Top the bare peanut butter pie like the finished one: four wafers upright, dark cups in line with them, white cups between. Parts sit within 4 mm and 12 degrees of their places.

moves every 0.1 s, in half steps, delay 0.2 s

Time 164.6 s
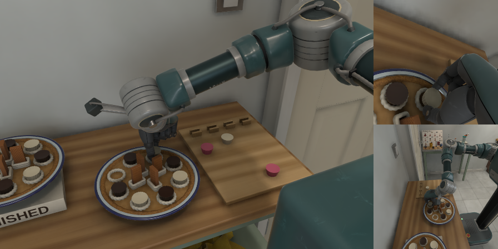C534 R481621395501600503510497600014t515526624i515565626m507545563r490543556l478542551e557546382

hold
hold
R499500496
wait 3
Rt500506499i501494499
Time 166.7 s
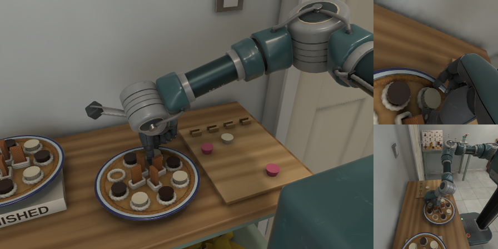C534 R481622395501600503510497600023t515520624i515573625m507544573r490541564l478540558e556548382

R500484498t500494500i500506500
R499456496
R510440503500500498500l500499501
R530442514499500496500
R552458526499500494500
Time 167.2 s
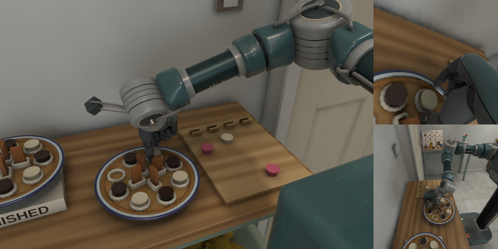C534 R481618395501600503510497600029t515516624i515578625m507544574r490541566l479540559e557545381

R569478534499500492500
R580492540499500490500
R582496542499500490500
R582500542501500490500
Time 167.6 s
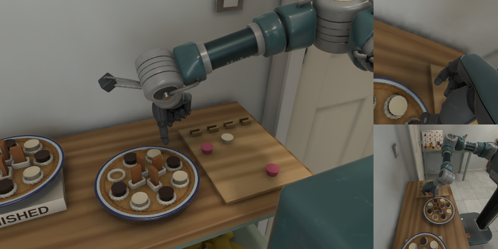C534 R492609401505600502509497600032t515515624i515579625m507544574r490541566l478539560e567539383

R582504540501500490500
R580512540498500488500
R577522539498500488500
R567532534501500490500
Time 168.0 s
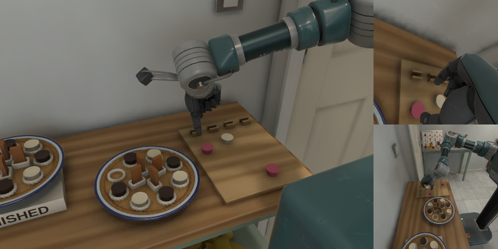C534 R510609410512599502509497600032t515515624i515579625m507544574r490541566l478539560e582538385

R549542524501500492500
R530544512499500494500
R513536504499500496500
R502522500
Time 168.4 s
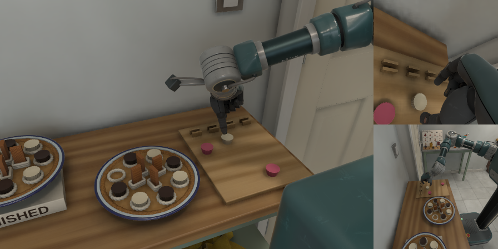C534 R525616418519598501509497600032t515515624i515579625m507544574r490541566l478539560e592540385

R499510496
hold
R500498498
hold
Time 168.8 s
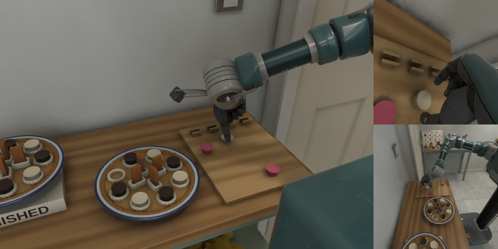C534 R527622419521598501508497600032t515515624i515579625m507544574r490541566l478539560e592543386

hold
hold
R498498498
hold
R498498496
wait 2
R500508498t500504500i500497500
R501520496500502498500t500507500i500495500
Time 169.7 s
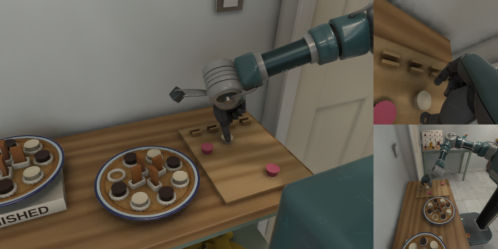C534 R527622419521598501509497600032t515515624i515579625m507544574r490541566l478539560e592543386

R501524496
R499520496t500505500i500495500
R499514496t500504500i500496500
R500508498t500504500i500496500e496500501
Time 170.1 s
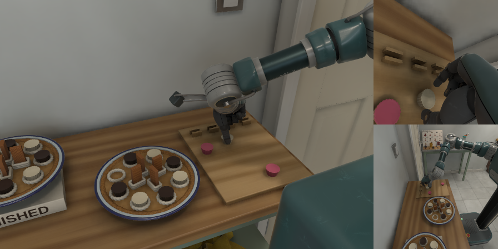C534 R527625419522598501509497600024t515520624i515575625m507544574r490541566l478539560e590545386

Rt500504500i500496500
Rt500504500i500496500
Rt500505500i500496500
Rt500501500i501500500
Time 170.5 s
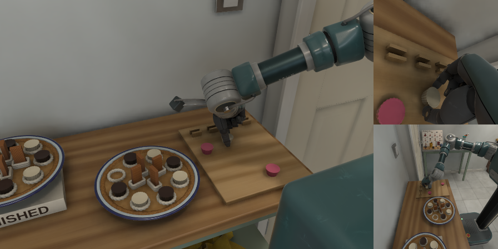C534 R527627419522598501509497600017t515525625i515570625m507544574r490541566l478539560e590545386

R499494496t500504499i500496499r500500499l500500499
R499476496t501508498i501491498m500500497r500500497l501501498
R496452497t501511497i501488497l501501497
R487432490m500500497r500500497
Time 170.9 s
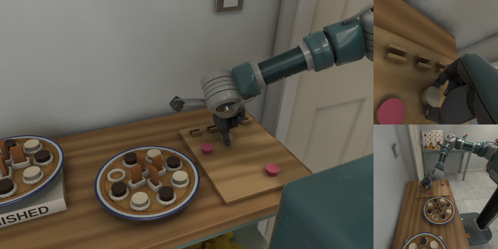C534 R527627419522598501509497600015t515527625i515569625m507544574r490541566l478539560e590545386

R473422481t501511497m500500497r500500497l501500498
R447428466m500500497r500500497l500500498
R426444453500500500500m500500497r500500497l500500498
R411460447m500500497r500500497l500500498
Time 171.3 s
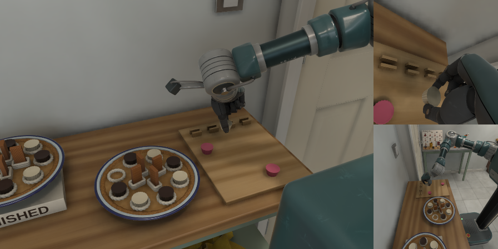C534 R524614417521598501509497600013t515528624i515567625m507544570r490541562l479540556e590539385

R406474443
R406486441m500500497r500501497l500501498
R408492441
R406496441
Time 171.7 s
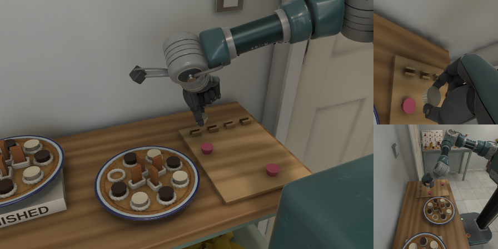C534 R506604406521598501509497600013t515528624i515568625m507544566r490540559l479540554e574535384

R406500439t500511497m500501498r500501499l500501499
R406500439
R406500441502498502500e413536465
R408510441i502489498r499501499l500501499e419566466
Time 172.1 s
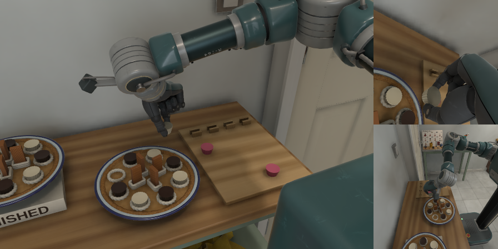C534 R486604394522598500509497600013t515528624i515568625m507544564r490542557l478541552e553536378

R417526446e421578462
R441546461e441572467
R467558476e467572480
R486552488e487554490
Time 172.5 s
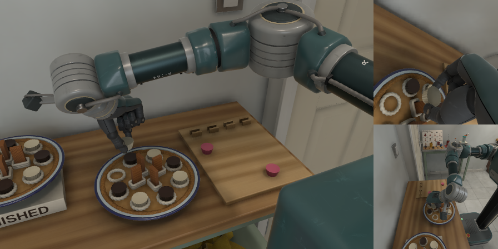C534 R466606382522598501509497600013t515528624i515568625m507545562r490543556l478542551e535547370

R498538496
R502518498
hold
hold
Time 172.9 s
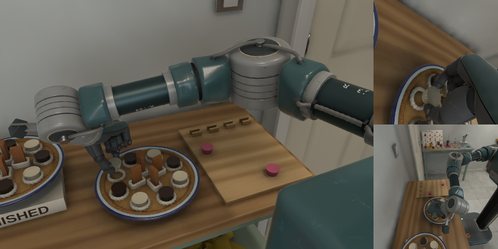C534 R461617379521598501509497600013t515528624i516568625m507545562r490543556l478542551e530558367

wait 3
R502500500
Rt501510498i501488497
hold
hold
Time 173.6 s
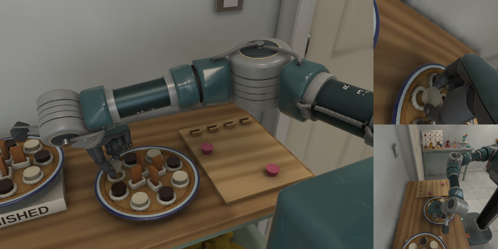C534 R461618379521598501509497600013t515528624i516568625m507545562r490543556l478542551e530559367

R502506498
R502512500
R502516500498502500500
R502514498e500524498
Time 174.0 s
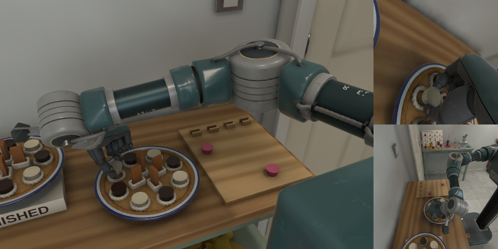C534 R461619379521598501509497600013t515528624i515567625m507545562r490543556l478542551e530559367

R502510498500500500500e502526500
R502508498e502518500
Re498510498
hold
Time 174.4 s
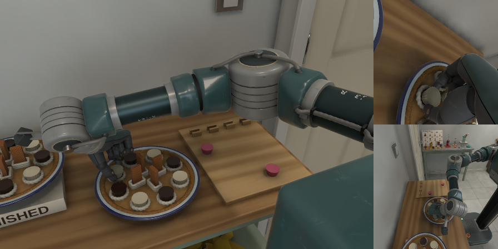C534 R462622379521598500509498600013t515528624i515567625m507545562r490543556l478542551e531563367

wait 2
Rt501506499i501494499
R502500500t499500500i500499500
Rt500499500i500501500
Rt500499500i500502500
Rt500498500i500502500
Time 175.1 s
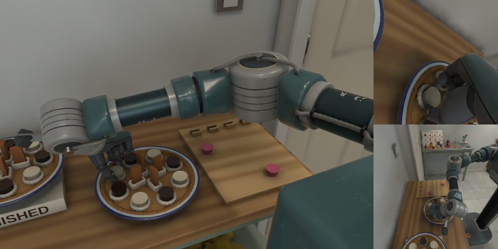C534 R462622379521598501509497600015t515526625i515568626m507545562r490543556l478542551e531564367

Rt500497500i500503500
Rt500494500i500505500m500499504r500500503l501498502
Ri500503500m500499506r500499504l500499502
Rm499500507r500498507l500499504
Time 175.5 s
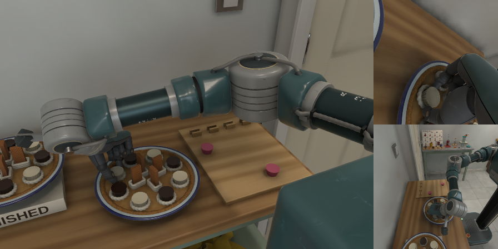C534 R462622379521598501509497600019t515524625i515571626m507545563r490543556l478542551e531564367

Rm499500506l500499503
Rm500500505r500501503l501498505
Rm500500502r500500502
Rm500500502r500500502l501499503
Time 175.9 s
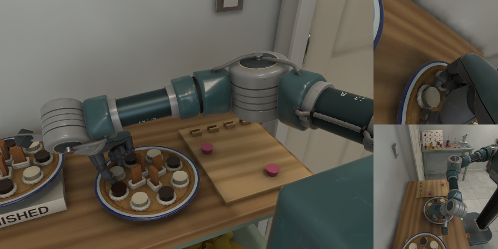C534 R462622379521598501509497600024t515520625i515574626m506544571r490541563l478540555e531564367

Rm500500502r500499502
Rl500500501
R500484498t500495500i500505500
R500456498t500490500i500510500
R501426496500500502500
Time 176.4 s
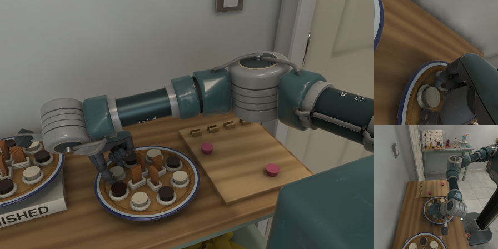C534 R462622379521598501509497600024t515520625i515574626m506544574r490541565l479539559e531564367

R503406496501500506500
R507394493501500510500e518430512
R510390487502500512500i500501500e521416509
R517392476502500512500e525400503
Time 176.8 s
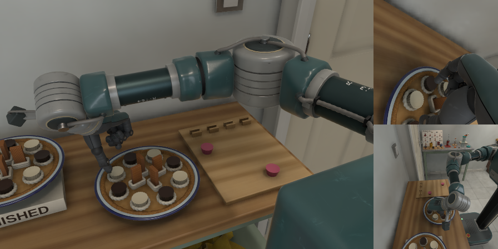C534 R461608379519598501509497600038t515510625i515583626m506544574r490541566l478539559e532556368

R526400464499500510500e530400498
R536420447499500510500e536412497
R549448427501500510500e538426497
R554474419501500510500e534442496
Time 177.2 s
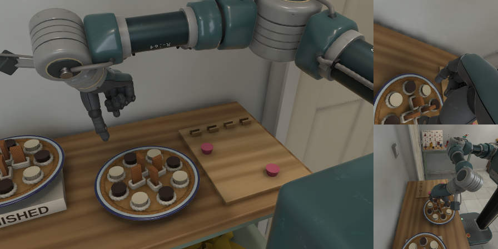C534 R465585374510599502509497600039t515510625i515584626m506544574r490541566l478539559e538535370

R551492423499500508500e526462497
R539500441499500506500e519466494
R527502458501500504500e511470491
R517502474e505484495
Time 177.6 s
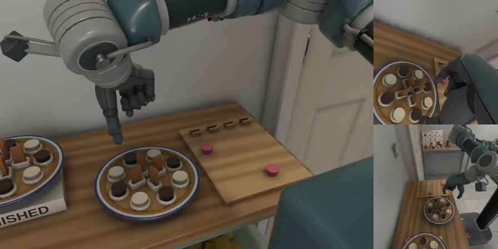C534 R476578359502600503509497600039t515509625i515584626m506544574r490541566l478539559e545522369

R506500487498500500500
hold
hold
hold
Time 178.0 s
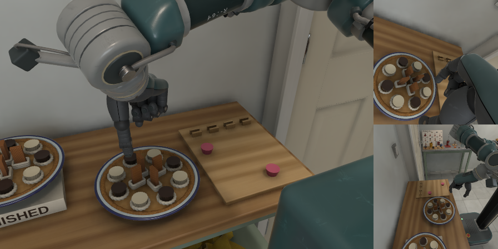C534 R480578353500600504509496600039t515509625i515584626m506544574r490541566l478539559e547518367

hold
hold
R499502496
hold
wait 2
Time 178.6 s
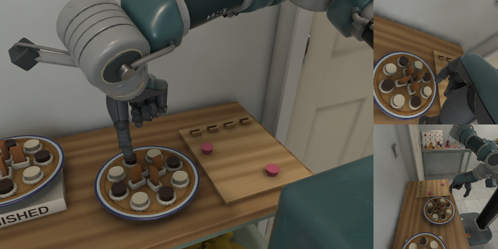C534 R479578352500600503509497600039t515509625i515584626m506544574r490541566l478539559e547518367

hold
hold
hold
hold
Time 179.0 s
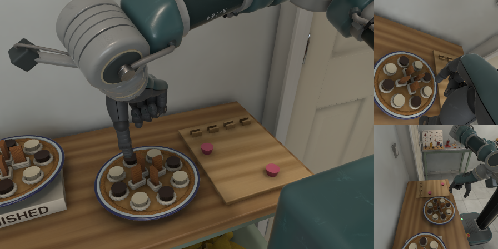C534 R479578352500600503509497600039t515509625i515584626m506544574r490541566l478539559e547518367

hold
hold
hold
hold
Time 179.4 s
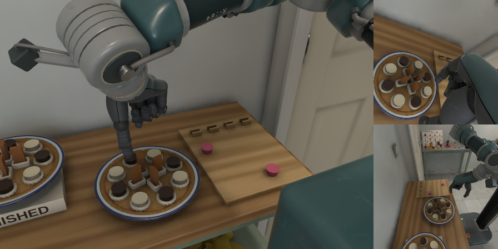C534 R479578352500600503509497600039t515509625i515584626m506544574r490541566l478539559e547518367

done
